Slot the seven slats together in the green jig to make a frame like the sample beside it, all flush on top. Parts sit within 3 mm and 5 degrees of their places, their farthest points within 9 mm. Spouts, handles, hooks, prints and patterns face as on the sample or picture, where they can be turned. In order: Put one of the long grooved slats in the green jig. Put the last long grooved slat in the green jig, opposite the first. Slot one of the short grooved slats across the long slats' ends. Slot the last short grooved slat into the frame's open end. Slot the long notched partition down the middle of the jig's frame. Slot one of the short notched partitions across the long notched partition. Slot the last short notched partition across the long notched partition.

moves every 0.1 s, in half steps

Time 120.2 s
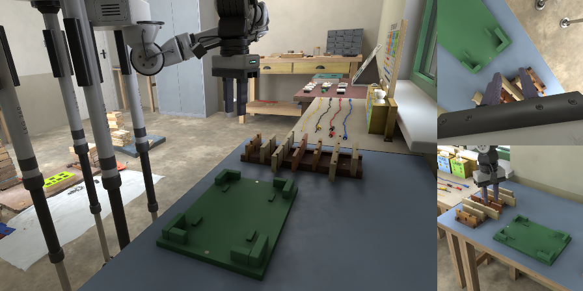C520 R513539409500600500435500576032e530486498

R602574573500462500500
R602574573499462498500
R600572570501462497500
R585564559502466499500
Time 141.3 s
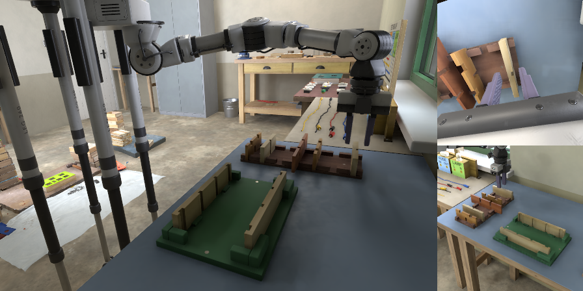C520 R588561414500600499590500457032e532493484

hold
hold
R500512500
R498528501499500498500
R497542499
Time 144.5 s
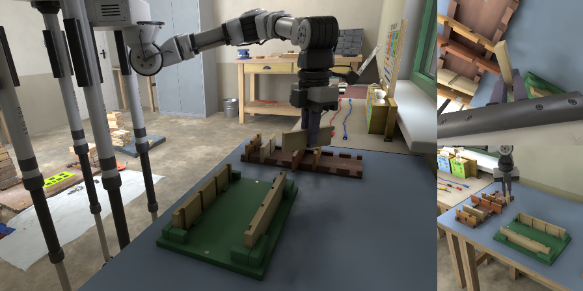C520 R550554399500600499524499403011e531486487

R388500453500574500500
R391500456498572501500
R399504459499568503500
R423514468501552502500
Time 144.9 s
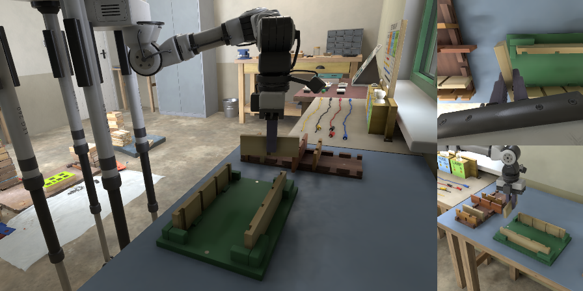C520 R527554389500600499471499404011e531486479

R449522479500534500500
R474522492500516500500
R492516497
R500510500
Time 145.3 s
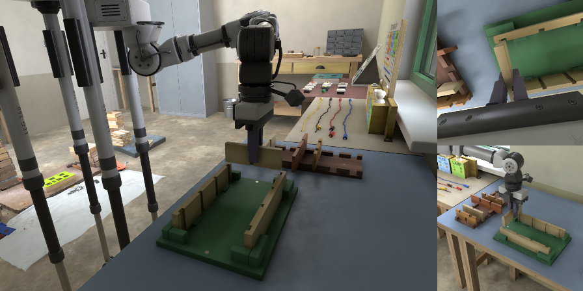C520 R520558387500600500457500410011e531489475

R500504500
hold
hold
R502504499500502500500
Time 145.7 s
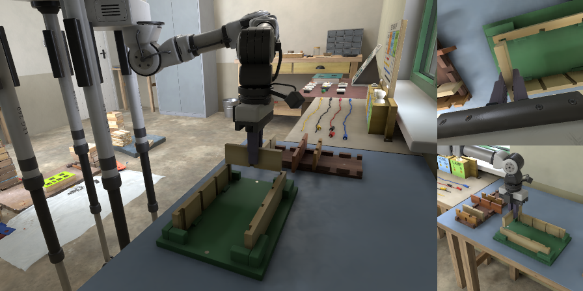C520 R519559387500600500457500410011e531489475

R502508499499502498500
R501512497
R499512498
R500514500501500502500
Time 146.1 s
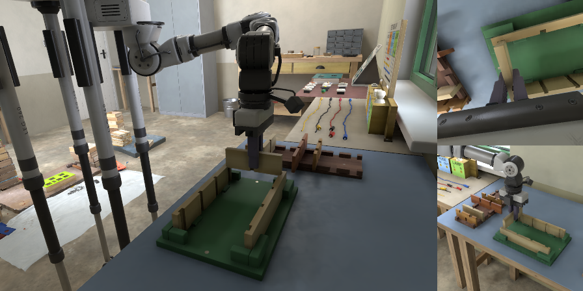C520 R520561386500600499456500410011e531490475

R502514499502500504500
R504520498
R505526498501500502500
R505534498
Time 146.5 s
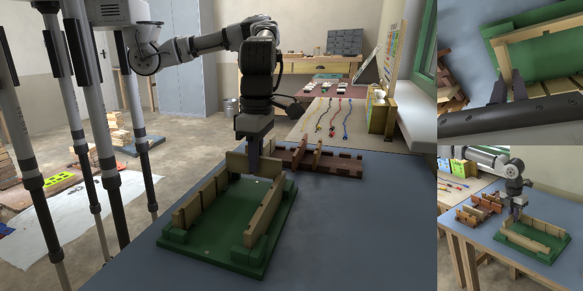C520 R520564386498600501456500410011e531492474

R507538497
R509540496
R508540494
R509540496
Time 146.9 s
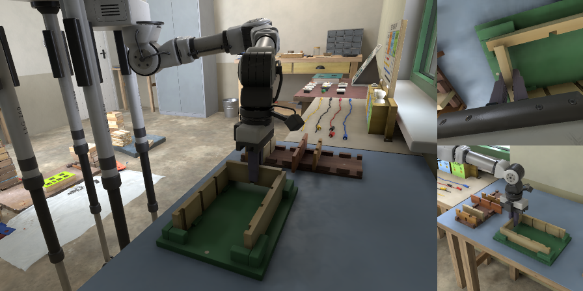C520 R520570386499600500456500410011e532494473

R507534497
R507526497
R507520495
hold
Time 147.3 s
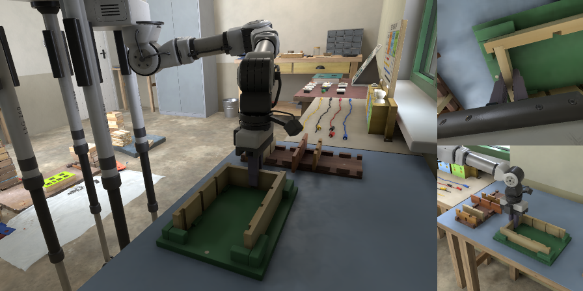C520 R520572386500600500456500410011e532495473

hold
R504510498501500502521
R500504500
R498502501
hold
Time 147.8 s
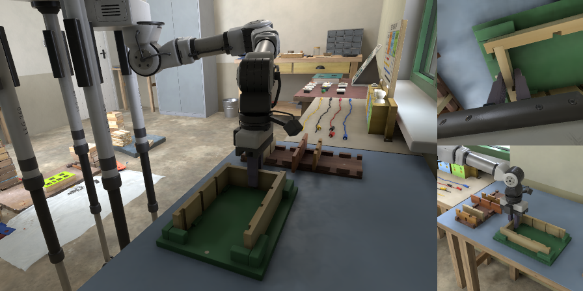C520 R520572386500600500456500410024e532495474

hold
hold
hold
hold
R500482500
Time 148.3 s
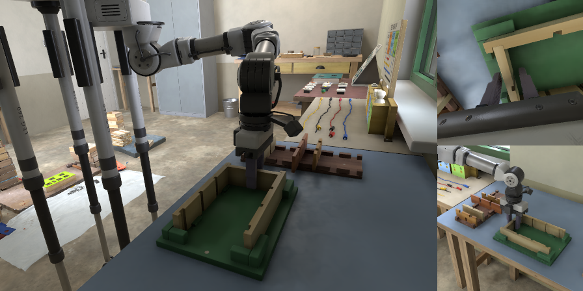C520 R519572386499600500456500410032e532495474

R500462500
R501442502500502500500
R503434507500508500500
R509448526500524500500
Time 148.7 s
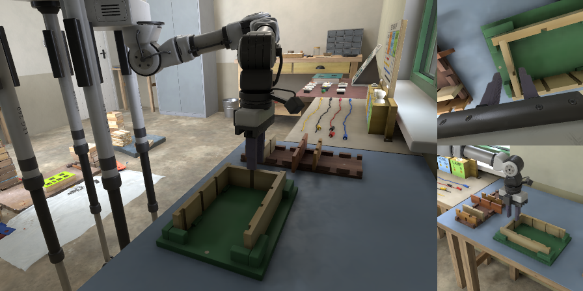C520 R520560388499600500452500412032e531490475

R515472548500542500500
R521492567500560500500
R525498581500574500500
R525500587500580500500e498516590
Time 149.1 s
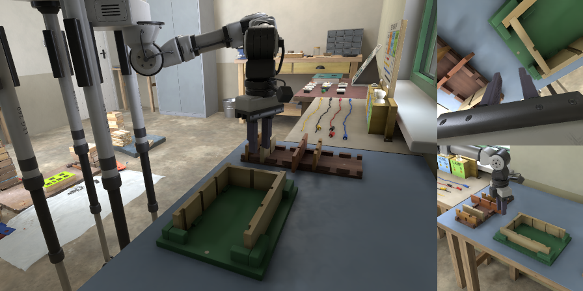C520 R524557403500600500418500443032e531489489

R526500589500580500500
R525500587500580500500
R525502587500580500500
R525500587500580500500
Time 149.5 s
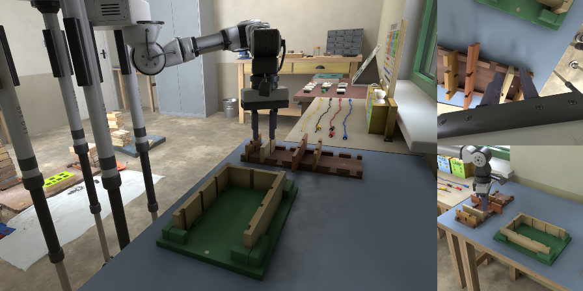C520 R530558422501600500400501498032e529492509

R524502585500576500500
R521510572500566500500
R515518554500550500500
R509520531500530500500
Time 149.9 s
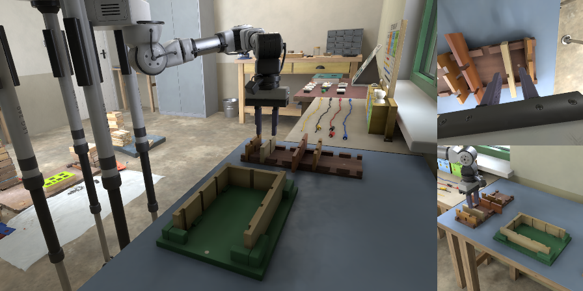C520 R534560436501600499408501540032e523495524

R503518512500512500500
R501510502500504500500
hold
hold
hold
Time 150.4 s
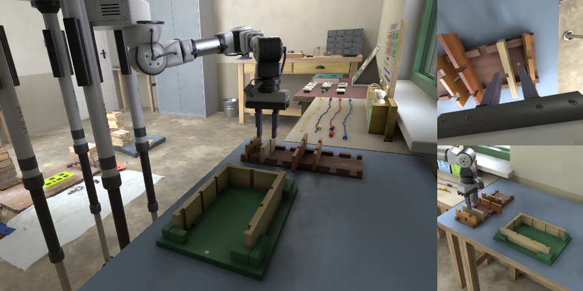C520 R534562436501600499410501543032e523496526

R504514498
R505528498
R505540496501500502500
R503544497
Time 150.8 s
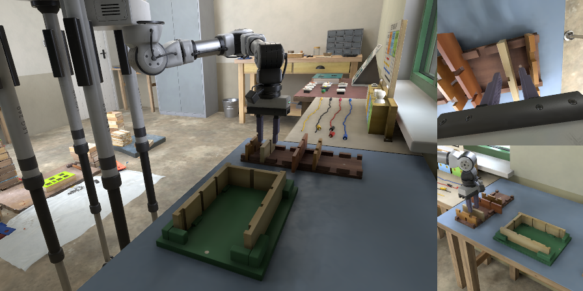C520 R535567436500600499410501543032e524498525

R500538500
R500526500
hold
hold
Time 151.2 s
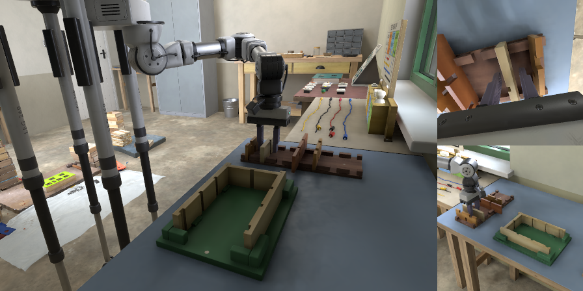C520 R535573436500600499410500543032e524501524

R500500500
R500500500500500500468
hold
hold
hold
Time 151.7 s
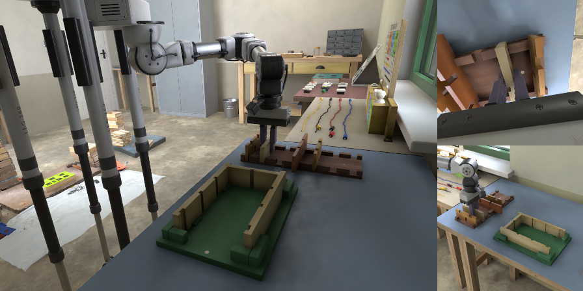C520 R535573436500600499410500543012e524501524

hold
hold
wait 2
R500484500
R500464500
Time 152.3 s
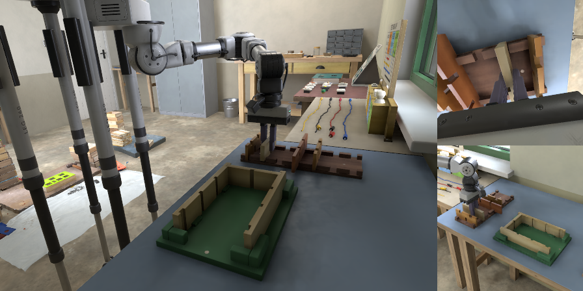C520 R535571436500600499410500543011e524501524

R500438500
R499422498500498500500e496466500
R494426481500490500500e503468486
R484444459502480499500
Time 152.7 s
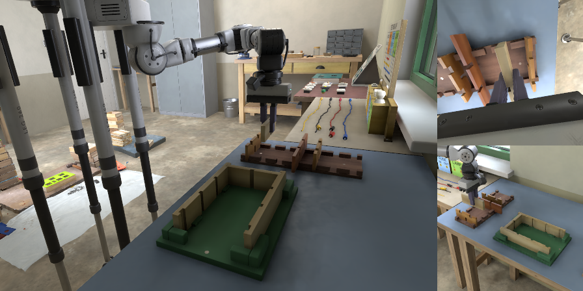C520 R534556433500600499408501539011e523494524

R472468427502466499500
R462488403500454500500
R456500390500448500500
R455502387500444500500
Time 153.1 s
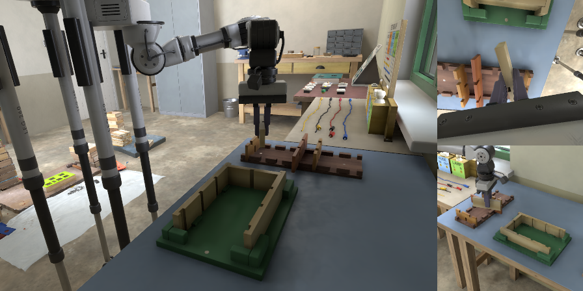C520 R526553412500600500400500506011e529489505

R456500386498444501500
R456500386498444501500
R456500386500444500500
R454500385499444498500
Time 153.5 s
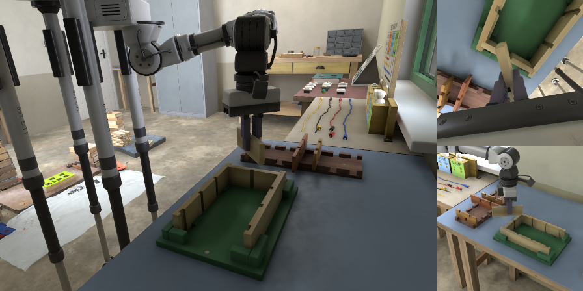C520 R516553388500600500406500465011e531487479

R454500385499444498500
R456500386497444499500
R456500386497446499500
R456500386499446498500
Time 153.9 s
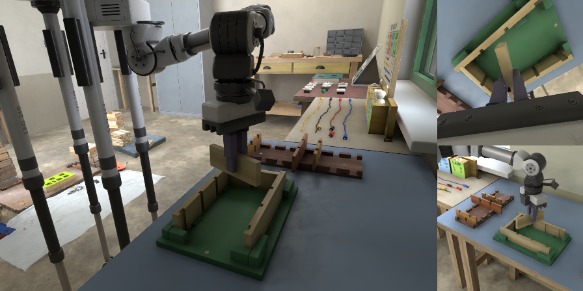C520 R507553363500600499428500431011e526487454

R457502388500446500500
R461506395497450499500
R470514421497460499500
R479522448499474498500
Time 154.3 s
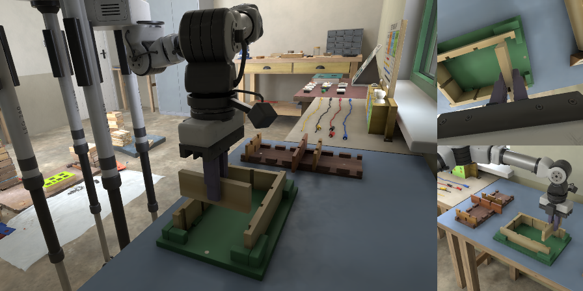C520 R499555344500600499454499411011e515489434

R491524475500486500500
R499518492
R502508499
hold
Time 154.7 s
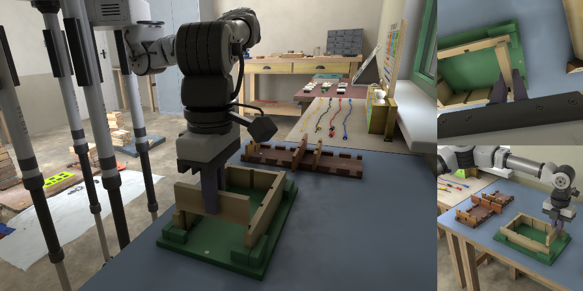C520 R498558341500600499457499410011e513491430

hold
R503504503498502496500
R506508504495502493500
R503510503
R500510500
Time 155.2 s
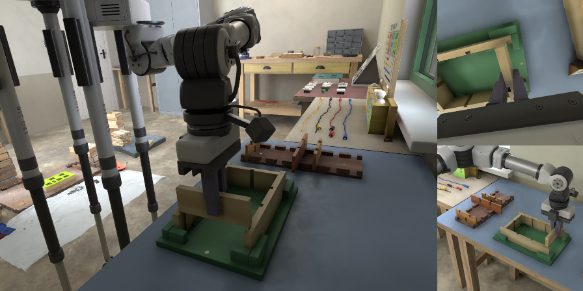C520 R499559342503600497457499410011e514491431

R498510501
R498506501
R498508501501500502500
R500512500503500503500
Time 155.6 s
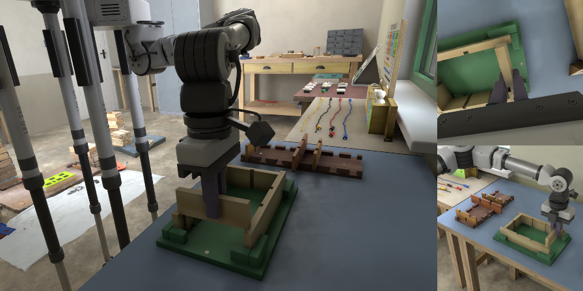C520 R499560342502600497457498410011e514492431

R502516499504500505500
R505520498502500504500
R505520498502500504500
R505526498
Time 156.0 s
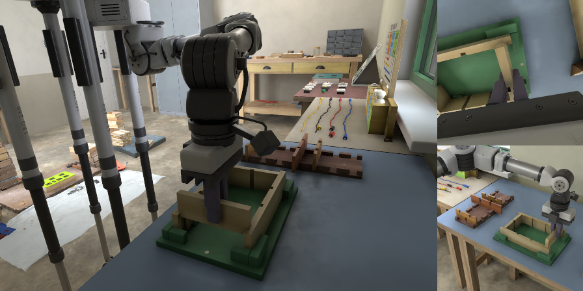C520 R499563342498600499457499410011e514494430

R507532497
R507538497
R507540497
R509540496
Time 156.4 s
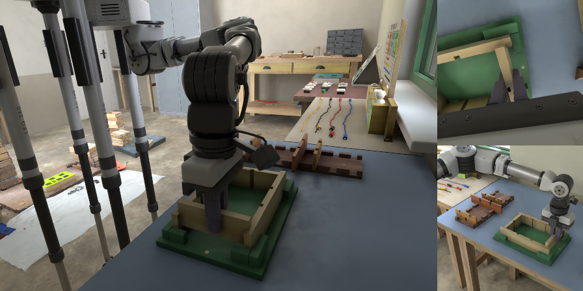C520 R499568342499600500457499410011e514497430

R509538496
R509534496
R507528497
R507520497
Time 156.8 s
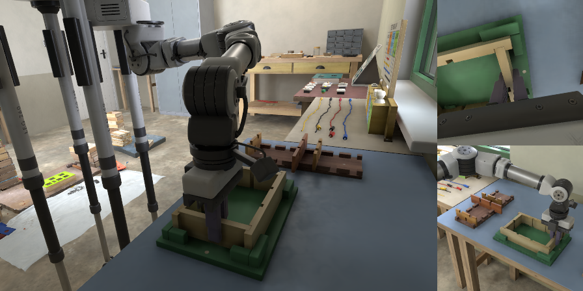C520 R499571342499600499457499410011e514498429

hold
R507520497
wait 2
R507524497
R507528497
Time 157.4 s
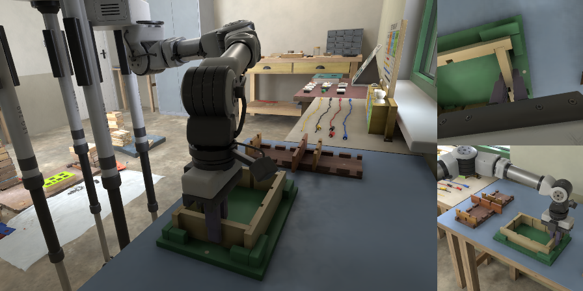C520 R499571342500600499457499410011e514498429

R507530497
R507532497
hold
hold
R507536497
R507538497
R507540497
R507542497
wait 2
R504522498502500504521
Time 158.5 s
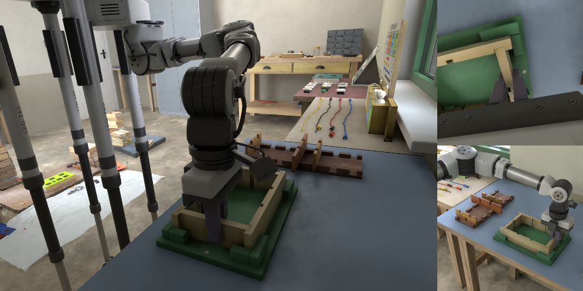C520 R499571342500600499457499410011e514499429

R500506500
R498502501
hold
hold
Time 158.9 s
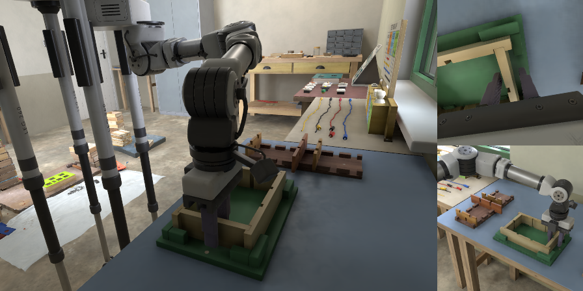C520 R499572342499600500457499410032e514499429

R500498500
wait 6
R500502500
hold
hold
hold
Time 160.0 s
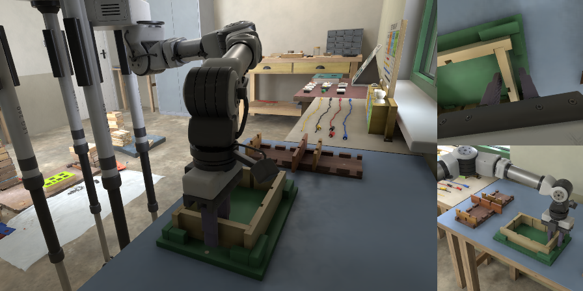C520 R499571342498600500457499410032e514499430

R500482500
R501462502
R504442505500504500500
R511434515500508500500
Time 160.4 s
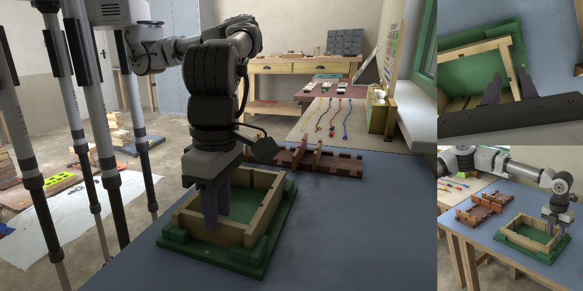C520 R499562343499600500455499411032e514495431

R528450540500520500500
R545476568500536500500
R561492589500548500500
R568498601500554500500
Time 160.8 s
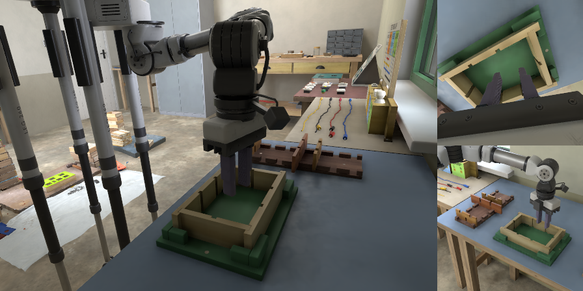C520 R510557358499600499432499426032e522490444

R571500607500556500500
R571500607500556500500
R573500606501556502500e530508607
R573500606503556501500e522510604
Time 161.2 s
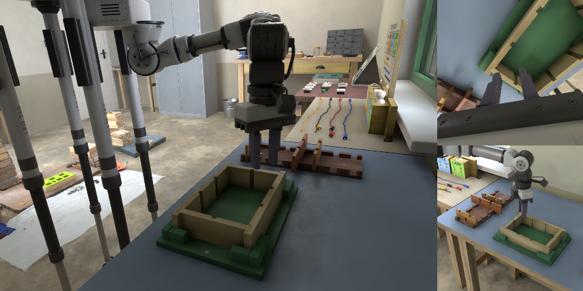C520 R525557381499600500408499460032e530490467

R573502606502556499500
R571500607500556500500
R571500607500556500500
R573500606500558500500
